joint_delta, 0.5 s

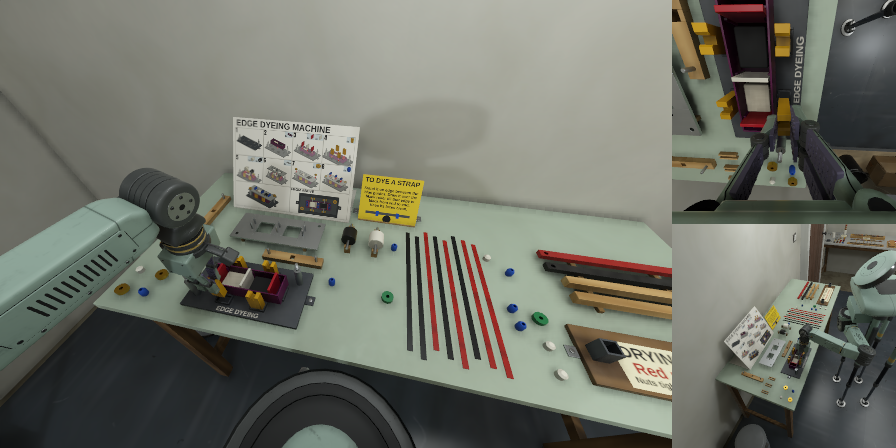R joints -98 102 76 128 81 92 78, 558 216 105, 10 11 -99, -94 34 -6, 15. Torso joints 618. Base. Camera 237 -12 551, 71 -11 -70, -15 -99 0

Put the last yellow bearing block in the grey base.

R472475522546555463484485 B500500500
